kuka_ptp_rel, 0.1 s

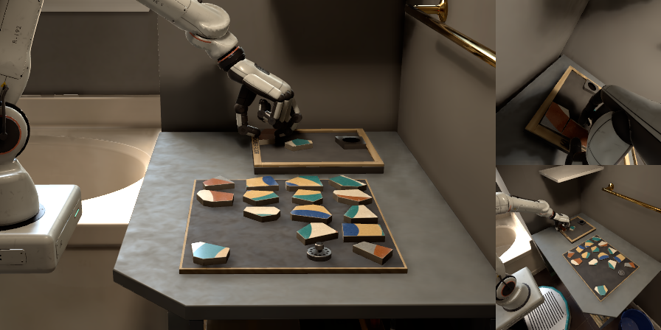R joints -34 13 109 -51 40 57, 596 284 29, -1 -1 -100, 100 -7 -1, 16, tips 24 40 155, 24 92 157, 9 64 89, -14 60 79, -31 59 72. Torso joints 381. Base. Camera 520 -1418 535, 2 95 -32, 100 -2 0

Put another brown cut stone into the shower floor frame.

PTP_REL {A1 0.01, A2 0.08, A3 0.03, A4 -0.07, A5 -0.10, A6 0.15}
GRIP(1.1)
